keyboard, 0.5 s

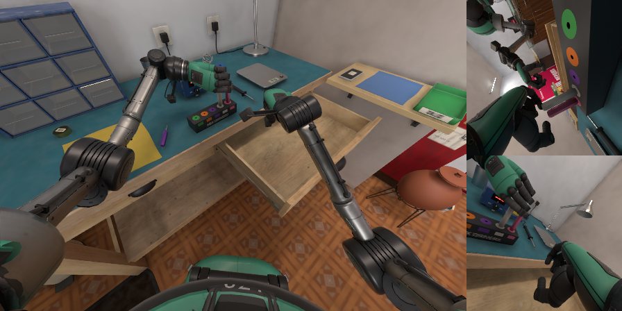R 106 329 430, -1 91 42, -4 -42 91, 16, tips 18 25 107, 17 68 108, 6 43 74, -10 40 66, -21 39 59. L -19 272 536, 75 28 60, -62 -2 78, 15, tips 17 -26 107, 17 -68 108, 6 -44 74, -10 -41 66, -21 -39 60. Base. Head 5 44. Camera 1274, -1 79 61, 100 1 0

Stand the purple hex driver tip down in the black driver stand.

R> x1 L> a10 r25 s8 k6 q18 j5
